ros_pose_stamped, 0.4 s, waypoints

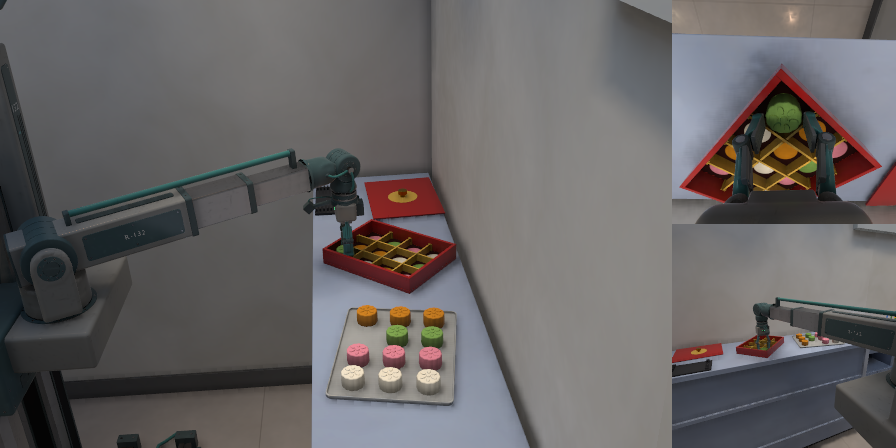R 695 304 44, 0 0 -100, -6 100 0, 50. Base. Camera 671 -1398 938, 0 90 -44, 100 -3 -6
pose: {position: {x: 0.6953, y: 0.3036, z: 0.0441}, orientation: {x: 0.031, y: -1.000, z: 0.000, w: 0.001}}
gripper: {position: 0.0501}
base: {forward: 0.0000, left: 0.0000, turn_left: 0.000}

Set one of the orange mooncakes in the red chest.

pose: {position: {x: 0.6966, y: 0.2856, z: 0.0683}, orientation: {x: 0.026, y: -1.000, z: 0.000, w: 0.001}}
gripper: {position: 0.0581}
base: {forward: 0.0000, left: -0.0002, turn_left: 0.000}
